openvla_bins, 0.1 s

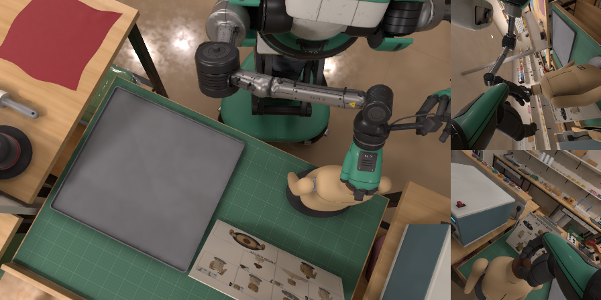R 309 68 831, 17 25 95, -16 96 -23, 16, tips 16 30 124, 23 58 124, 6 64 125, -10 43 56, -22 42 51. L 497 -41 881, -29 95 9, 94 26 22, 46, tips 15 -17 125, 24 -77 126, 6 -78 125, -10 -40 66, -21 -39 60. Base. Camera 1187, 0 -20 -98

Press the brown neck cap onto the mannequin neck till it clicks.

129 129 130 126 127 128 3 128 128 128 128 128 128 128 128 128 128 128 128 128 128 128 128 128 128 128 128 128 122 128 128 128 128 128 128 128 128 128 128 128 128 128 128 128 128 128 128
